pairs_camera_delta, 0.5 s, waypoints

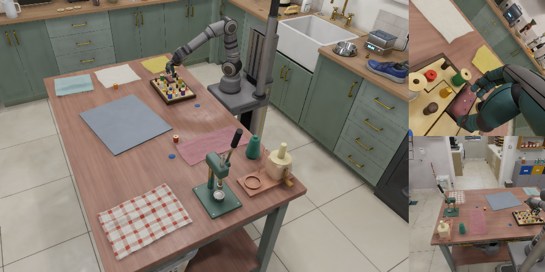R -209 -383 1956, -6 73 68, -55 -60 59, 41, tips 13 13 105, 20 66 106, 5 66 105. Base. Camera 1084, 4 -76 -65

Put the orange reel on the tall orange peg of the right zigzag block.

position x=-210 y=+13 z=-17 rotation rx=+7.9 ry=-33.3 rz=-13.5 thumb thumb_x=+0 thumb_y=+0 thumb_z=+0 index index_x=+0 index_y=+0 index_z=+0 middle middle_x=+0 middle_y=+0 middle_z=+0
